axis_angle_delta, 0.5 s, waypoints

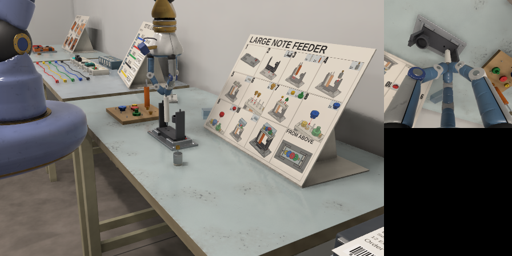R 422 -76 130, 1 0 -100, 1 100 0, 0, tips 0 -8 146, 7 4 146, -6 3 146. Base. Camera 10 -937 340, 47 82 -32, 87 -49 1

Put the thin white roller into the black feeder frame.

position: -0.2 0.4 -0.3; rotation: -0.25 0.26 -0.93 0.6; thumb: 0.0 1.0 -0.6; index: -1.3 -0.8 -0.8; middle: 1.2 -0.7 -0.8
base: 0.0 0.0 0.0
